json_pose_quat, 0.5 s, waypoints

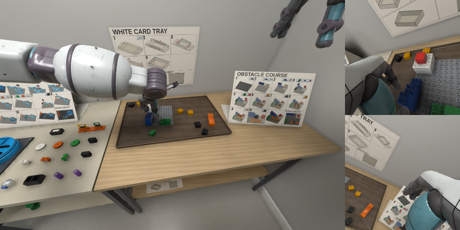R 600 -296 467, 0 0 -100, 100 0 0, 119, tips 21 -14 152, 30 130 154, 6 130 155. L 710 137 100, 1 -2 -100, -70 -72 1, 26, tips 24 -26 134, 25 -90 135, 8 -55 93. Base. Head 2 41. Camera 245 3 504, 75 2 -66, 3 -100 0
{"right": {"position": [0.600, -0.296, 0.467], "rotation": [0.000, -0.707, -0.707, 0.000], "gripper": 0.119, "thumb": [0.021, -0.014, 0.152], "index": [0.030, 0.130, 0.154], "middle": [0.006, 0.130, 0.155]}, "left": {"position": [0.710, 0.137, 0.100], "rotation": [0.007, 0.926, -0.377, 0.006], "gripper": 0.026, "thumb": [0.024, -0.026, 0.134], "index": [0.025, -0.090, 0.135], "middle": [0.008, -0.055, 0.093]}, "base": [0.000, 0.000, 0.000], "head": [0.032, 0.720]}

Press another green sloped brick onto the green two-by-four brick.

{"right": {"position": [0.601, -0.296, 0.468]}, "left": {"position": [0.650, 0.129, 0.048], "rotation": [0.001, 0.968, -0.253, 0.001], "thumb": [0.024, -0.026, 0.133], "middle": [0.008, -0.055, 0.092]}}
